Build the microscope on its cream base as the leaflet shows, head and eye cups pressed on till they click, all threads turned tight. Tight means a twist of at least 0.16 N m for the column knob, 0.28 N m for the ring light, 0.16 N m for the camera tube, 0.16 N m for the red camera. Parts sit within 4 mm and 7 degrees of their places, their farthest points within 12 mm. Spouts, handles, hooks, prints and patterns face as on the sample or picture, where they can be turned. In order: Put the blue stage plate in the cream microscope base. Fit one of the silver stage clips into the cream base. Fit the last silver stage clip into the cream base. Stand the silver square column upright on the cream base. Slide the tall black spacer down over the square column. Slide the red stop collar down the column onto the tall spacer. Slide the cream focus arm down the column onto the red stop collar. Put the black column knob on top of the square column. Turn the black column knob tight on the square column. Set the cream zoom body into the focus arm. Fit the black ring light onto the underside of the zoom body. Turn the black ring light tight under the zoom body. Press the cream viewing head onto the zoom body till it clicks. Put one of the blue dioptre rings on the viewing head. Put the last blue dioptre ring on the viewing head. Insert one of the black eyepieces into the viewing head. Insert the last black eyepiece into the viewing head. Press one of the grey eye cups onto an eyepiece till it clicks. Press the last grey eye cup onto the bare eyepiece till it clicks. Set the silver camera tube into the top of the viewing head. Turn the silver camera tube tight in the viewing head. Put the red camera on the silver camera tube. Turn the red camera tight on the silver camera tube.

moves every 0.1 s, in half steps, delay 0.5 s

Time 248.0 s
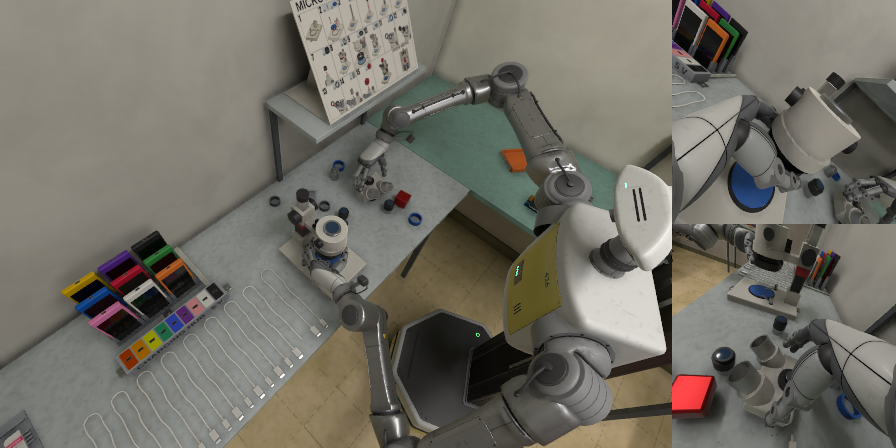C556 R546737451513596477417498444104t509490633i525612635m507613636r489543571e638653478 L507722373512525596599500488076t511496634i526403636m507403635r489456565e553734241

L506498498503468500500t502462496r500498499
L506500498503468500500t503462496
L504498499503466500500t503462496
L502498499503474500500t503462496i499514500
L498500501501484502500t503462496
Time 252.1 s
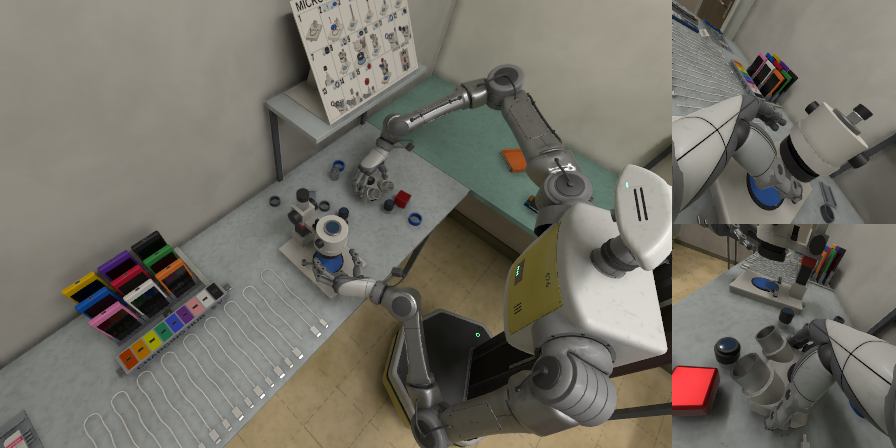C556 R547744450514597478417499444104t509488631i526610635m507609635r489610631e636655478 L511722364462522590592499539095t510504633i526394635m507393636r489457571e580759261

Rt499529503i499478503r500493501 L502500499498500501500e492496496
R500494497t499530502m500487500 L506506495494500499500
R501484494t499530502i498476503 L511514491488502497500t501497500i500503500m500502499
R501468484500500503500t499531502i498475503m500485500r500491502 L521524488478504497500t501493500i500507500m500505499
R499448470501500507500t499530502i498472504m499483501 L531532488470506498500t502490500i500509500m500508500
R497432451502498509500t498530502 L537536492465508497500t502490500i500510500m500510500e479488486
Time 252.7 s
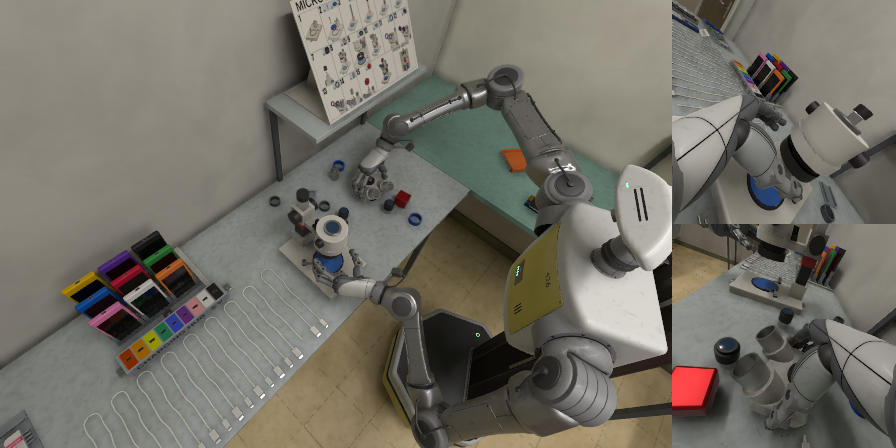C556 R547744449513597478417499444104t509488632i525610635m507610635r489610631e636655478 L511722364462522590592499539095t510504633i526394635m507393636r489457571e581759261

R494426437500496510500t498530502r501491502 L537536499464510495500i500506500m500511500e469484493
R487426429499496511500t498531502 L537532509465514497500t501494500i500506500m500505500e468484502
R482428425497494510500t498531502 L539528518465518497500i500505500m500505500e466484509
R477428429498494507500t498531502 L540522525468522497500t500494500i500503500m500502500e461482515
R472428428498494504500t498531502r500492502 L540516532470524501500t501483499i499508500m500508499r500500498e459480522
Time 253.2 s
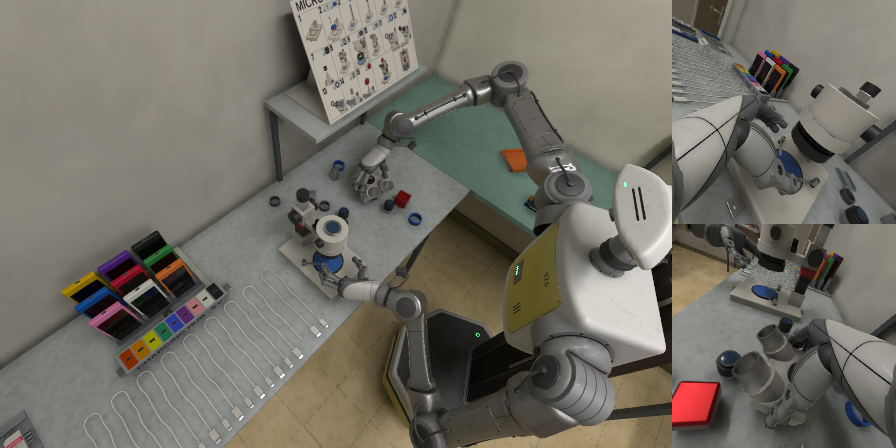C556 R547739447512597478417497444104t509489632i525612634m507612635r489612631e638652478 L515728362465536586593504536082t511498633i526400635m507398635r489457571e579757257

R466428430497492502500t498530502 L541512539473528501500t500499500i500501500m501500500r500500501e457478526
R464426434494492499500t497530502 L540506545476532498500i500499500m500500501r500500501e456476532
R461424437496492498500t497530502i499471504 L539502550479534499500t499508501r500500501e454474536
R459424438496492498500t497530502 L536498553482534499500e453470537
R461424437496492498500t497530502 L536494553484534499500e454468536
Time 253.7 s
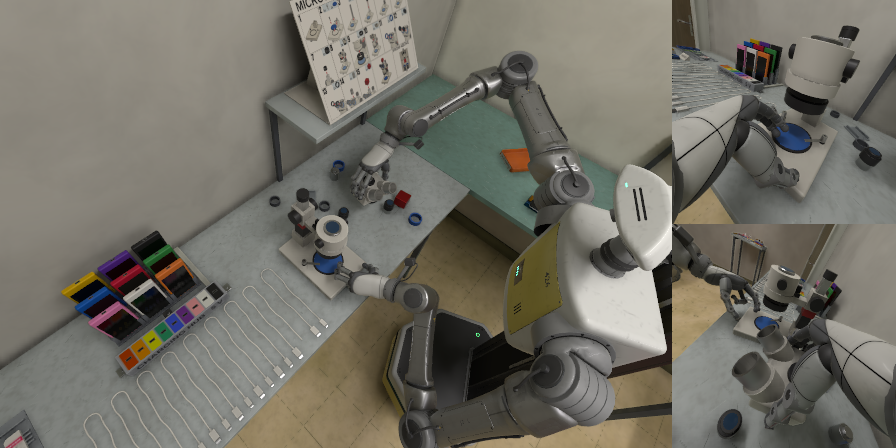C556 R541718427504597478420490440104t509489632i525612634m507611635r489612631e638643477 L527738366479565573598512518061t512487633i526410635m506409635r489457571e571753258

R460426435497494500500t497530502 L535492551487536500500e457466536
R460432430498494501500t497530502 L535492551487538500500e459466535
R459440425500494500500t496529502 L535492549487538500500e459464535
R460450420504494499500t496529502e432470452 L534492544490536500500e461462531
R458462414506496498500t496529502i498470504e427470443 L534494540490536500500
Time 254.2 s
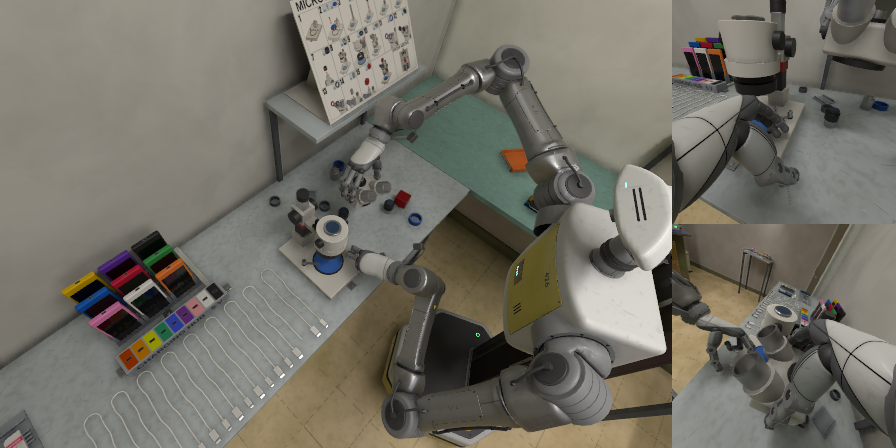C556 R531699410507596475425488435104t509489632i525612634m507611635r489612632e626637472 L538740379498579561598513486061t512487634i526411635m506410636r489457571e559747267

R457474409508496497500t496529502e422476436 L535496531488538501500
R458486414510496497500t496529502e423482433 L537498525490538503500
R465498429510496497500t496529502e436490441 L538500516491536505500
R475508448506498498500t496529502e452500454 L541504511489536506500
R488510471504498499500t495529502 L543506507491536507500
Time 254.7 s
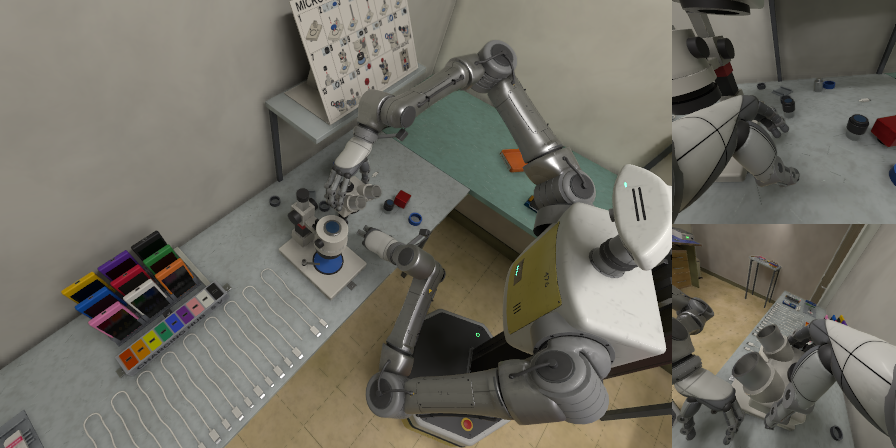C556 R520685393510596475429489431104t509489632i525612634m507611635r489612632e610630462 L547740392515586549589510456061t512487634i526410635m506411636r489457571e549738276

R497508490t495529502 L545506503490536510500
Rt495528502 L546506500491536512500
R503498498t495528502r501492501 L546506497491536512500
Rt495528502 L548504496493536511500
Rt495528502 L549504495494536512500
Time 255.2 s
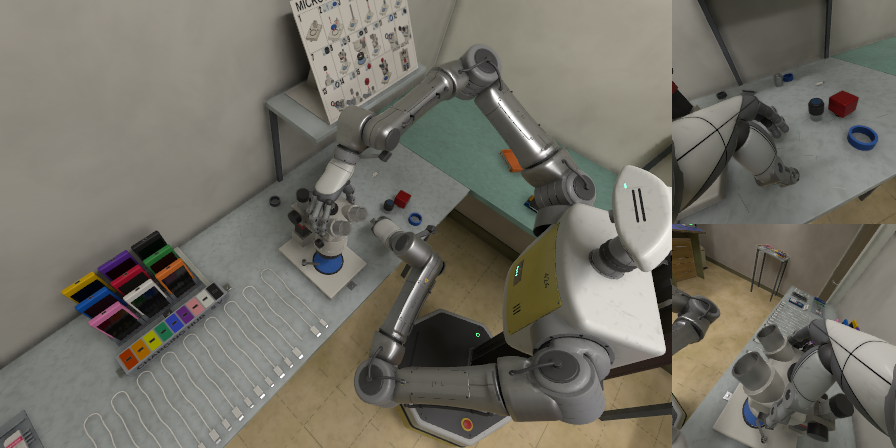C556 R510684372515598484431498428104t509489632i525612634m507611635r489612632e593625446 L559741397526592530566506425061t512487634i526410635m506411636r489457571e540728282

Rt495528502 L549502497494534512500
Rt494528502 L550500499495536514500
Rt494528501 L550498499497536512500
Rt494528501 L548496500497536512500
Rt494527501i499469504 L548494503497536512500
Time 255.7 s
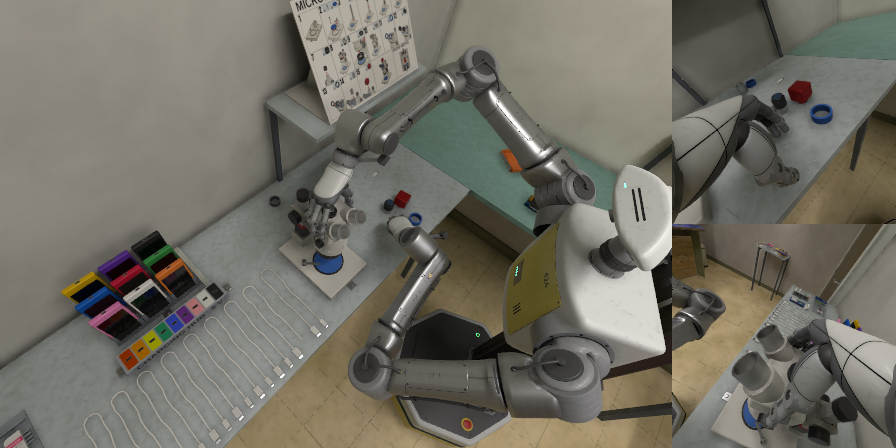C556 R509685372515598484431499427104t509489632i525612634m507611635r489612631e592625445 L571743397523596514536505407061t512487634i526410635m506411636r489457571e536721286

Rt494527501r500491502 L551494506499536511500
Rt494527501m500482501 L549492507500536510500
Rt494527501 L547490509500536510500
Rt494527501 L546488510500536510500
Rt493526501m499482501 L543488510502532509500
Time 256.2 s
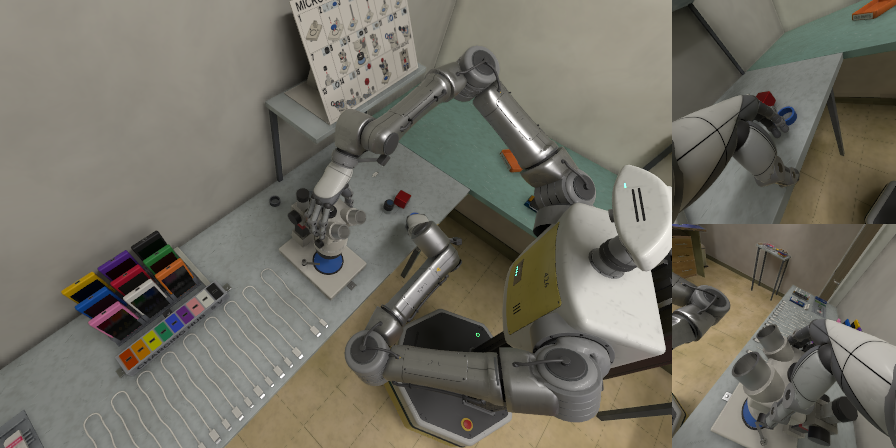C556 R509685372515598484431499427104t509489632i525612634m507611635r489612631e592625445 L582744396514599505506504400061t512487634i526410635m506411636r489457571e533714293

Rt493526501 L532490508502524506500
Rt493526501 L521494504501516504500
Rt493526501 L510496500
Rt493526501
Rt493526501
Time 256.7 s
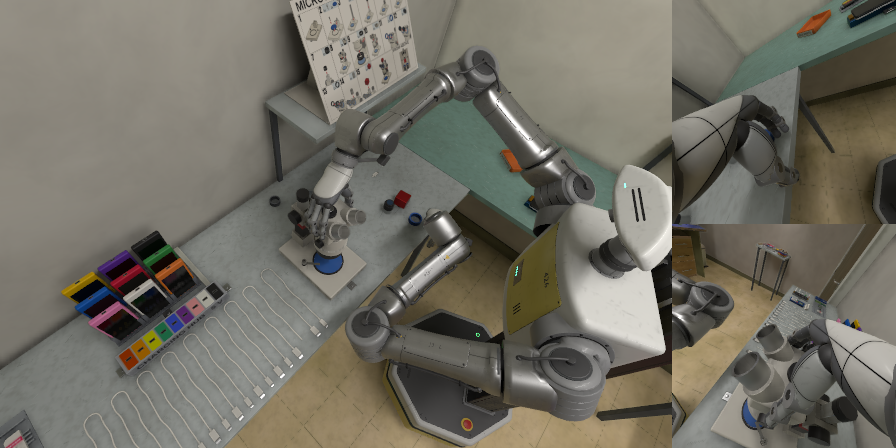C556 R509685372515598484431499427104t509489632i526612634m508612635r489612631e592625445 L594742399504600501472502404061t512487634i526410635m506411636r489457571e532705305

Rt493526501
R503496498t493526501i498468504
R504498499501500502500t493526501 L503498498
R504502499502500503500t493526501
R504504499t493526501
R504504499502500503500t494526501
R504506499t494526501
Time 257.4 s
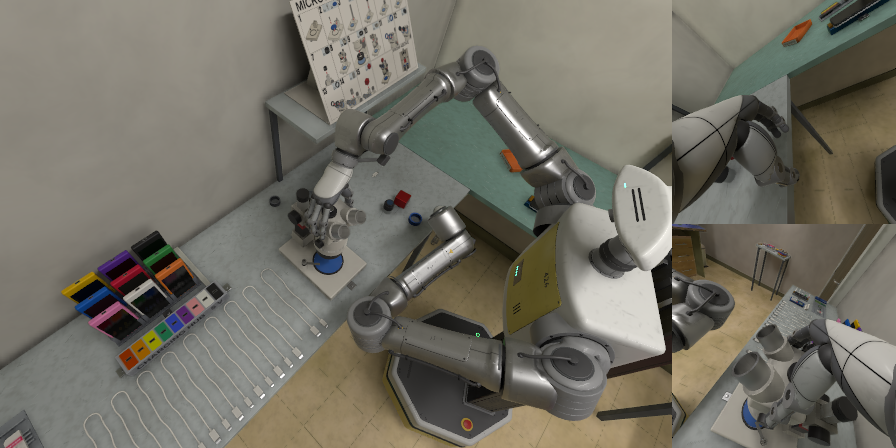C556 R509685372515598484431499427104t509489632i526612634m508612635r489612631e592625445 L599741400501600502460502409061t512487634i526410635m506411636r489457571e532701309

R502506499t494526501
R502506499t494526501r501491502
R502504499t494526501
R500502497t494526501
Rt494526501r500492502
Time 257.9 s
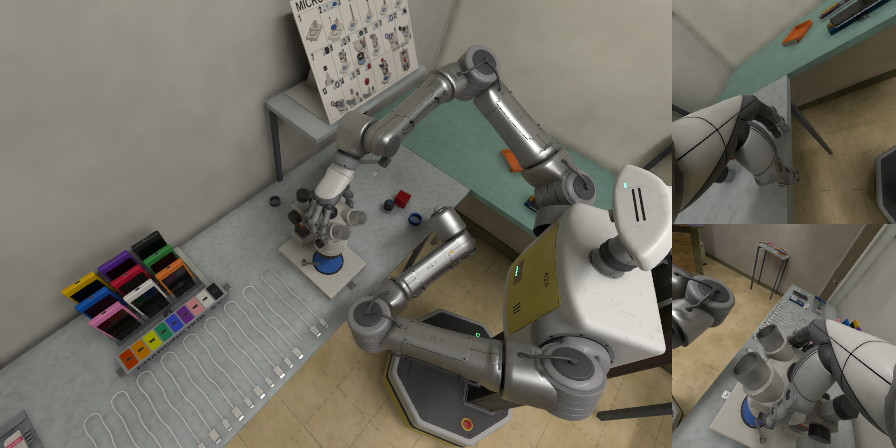C556 R510687372513598486431498427104t509489632i526612634m508612635r489612631e593625445 L599741400501600502460502408061t512487634i526410635m506411636r489457571e532701309

R503502498t494526501
R503502498500500500500t494526501
Rt494526501
Rt494526501
Rt494526501
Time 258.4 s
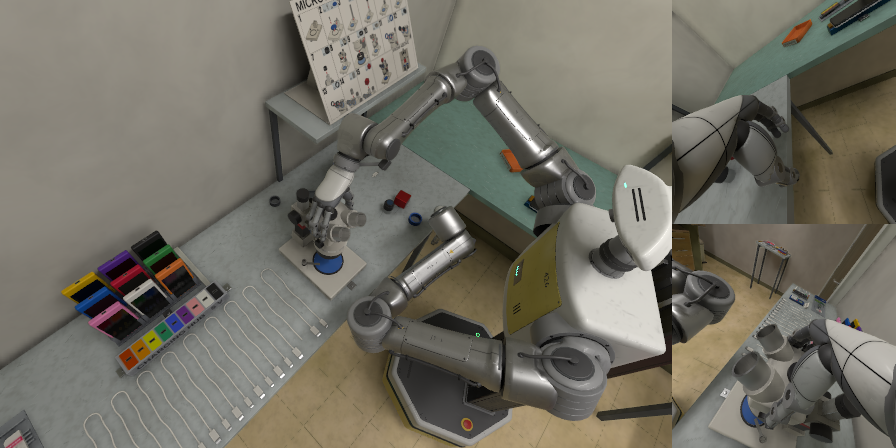C556 R510688372512598486431498427104t509489632i526612634m508611635r490612632e592626446 L599741400501600502460502408061t512487634i526410635m506411636r489457571e532701309

Rt494526501
Rt495533501i497462503m499479501r500491502
R502502499t496538500i497459502m499478500r500490502
R502506499t496540500
R502510499t496540500m499478500
R502514499t496540500
R502518499t496540500i497461502
R502524499t496540500i497460502
R503526500500500500500t496538500i497463502
R502530503t501545500i498469503m498482500r499495501
R501530502t501546499i498468503
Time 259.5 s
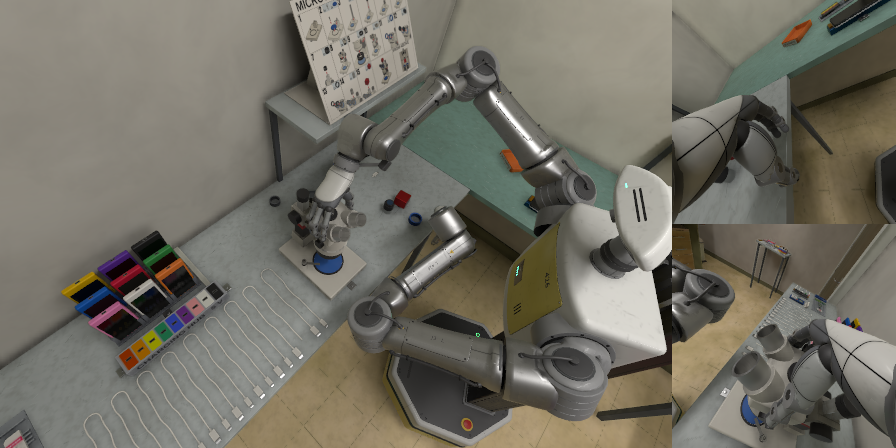C556 R510689372512598487431499427104t509489632i526611634m508611635r489612632e592626445 L599741400501600502460502408061t512487634i526410635m506411636r489457571e532701309

R501530502t501541500i498471503m498483500r499495501
Rt500537501i497472504m498484501r499495501
Rt500535501
R500526500t501543499i497466504m498480501r499492502
R500522500t501545499i497465504
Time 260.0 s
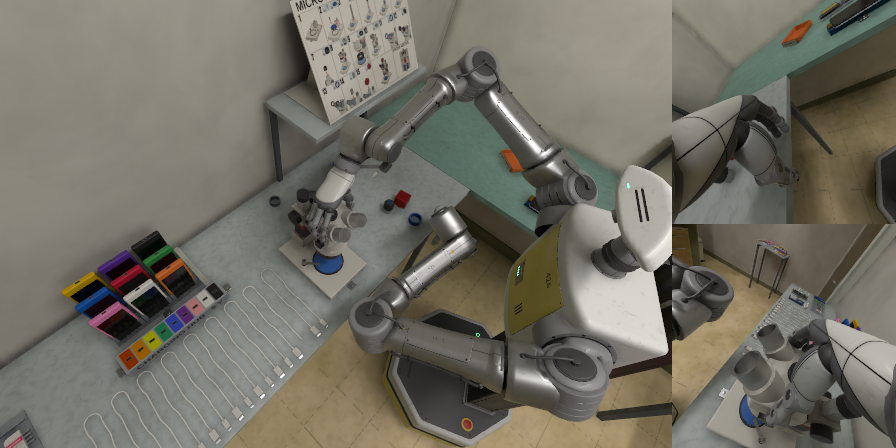C556 R510689372511599487431498428104t509491632i526611634m508611635r490611632e592626446 L599741400501600502460502408061t512487634i526410635m506411636r489457571e532701309

R500514500t501544499m499479501e498504501
R502504499t501544499e497502500
R502496499t501545499e498502501
R502490499t501545499i498465504e501500502
R503488498t501546499
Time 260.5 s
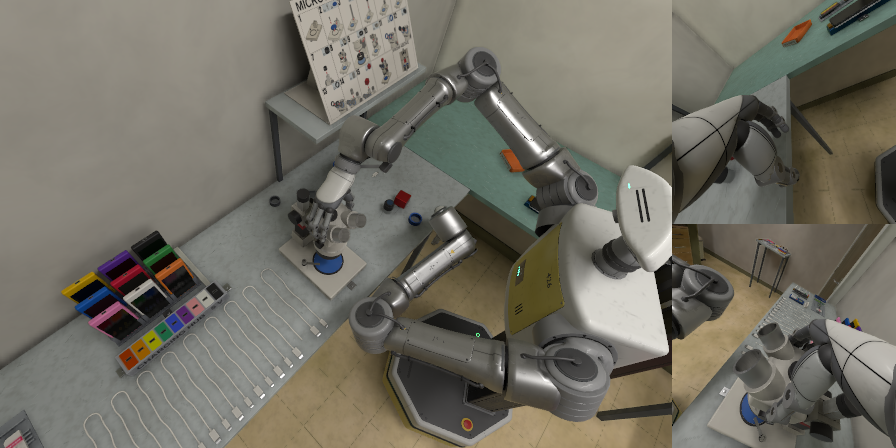C556 R510690372511599487431498427104t509493633i526614634m508613634r489614631e592626446 L599741400501600502460502408061t512487634i526410635m506411636r489457571e532701309

R503486498t501546499m499479501
Rt501546499
R504488495t501546499
Rt501546499
Rt501546499
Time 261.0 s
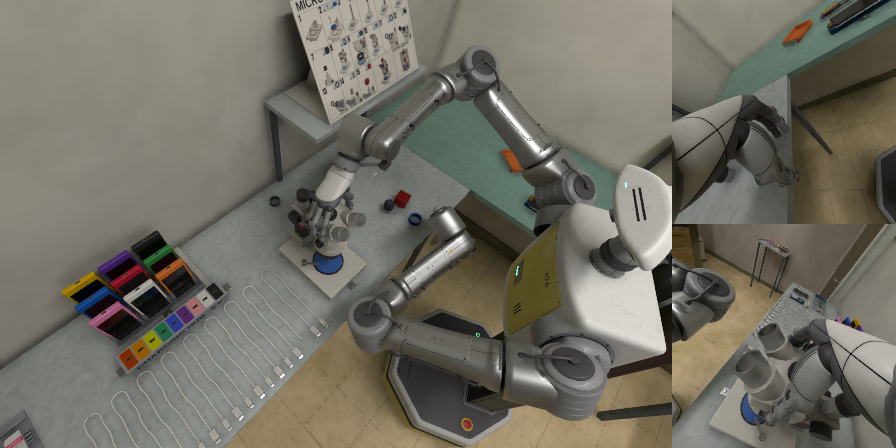C556 R510689373513598487431499427104t509491633i526614634m508613635r489614631e592625445 L599741400501600501460502408061t512487634i526410635m506411636r489457571e532701309

Rt501546499
Rt501546499
Rt501546499 L500498500
R503494498t501546499 L492498509
R503496498t501546499 L480500523
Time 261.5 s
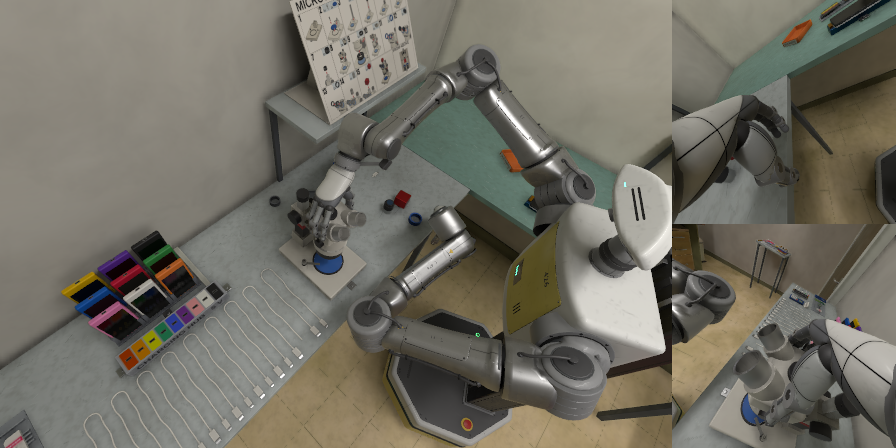C556 R510688373512598486431499428104t509491633i526614634m507613635r489614631e593625446 L599741400501600502460502408061t512487634i526410635m506411636r489457571e532701309

R502498499501498502500t501546499 L466500541502500499500
R503500500t501546499 L456498557e499476518
R504500499t501546499 L455498566e502472529
R504502499501500502500t500533502i499475505m499485501r500495501 L461498564e507476532
Rt500509502i500493502m500496501r500498500 L475498550501500502500
Rt500499500i500499500m500501500r500501500 L487498533
R503498498t500499500i500500499 L495498516
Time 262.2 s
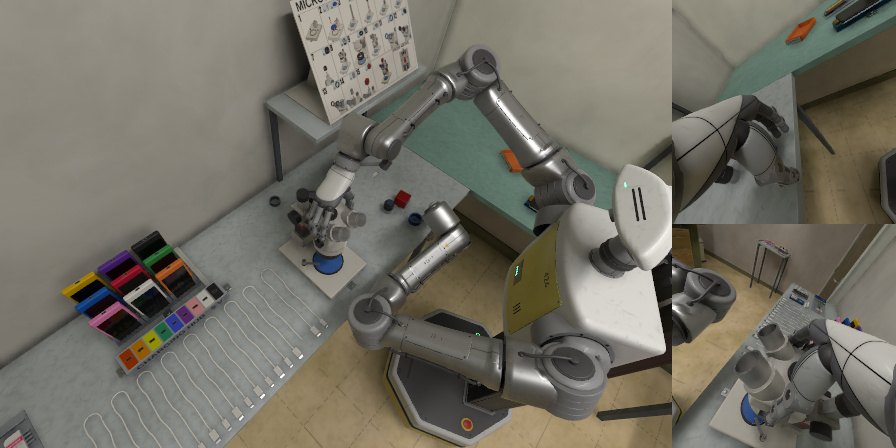C556 R510689373512598487431499427104t509491633i526614634m507613635r489614631e593625446 L594741406501600502460502409061t512487634i526410635m506411636r489457571e532699311

Ri500501499m500501499r500502499
R502498499t500500501m500501499
R502496499t500498499i500503498m500503497r500503498
R503488498t499493497i499506496m499506496r500505497
R503478498i499507496
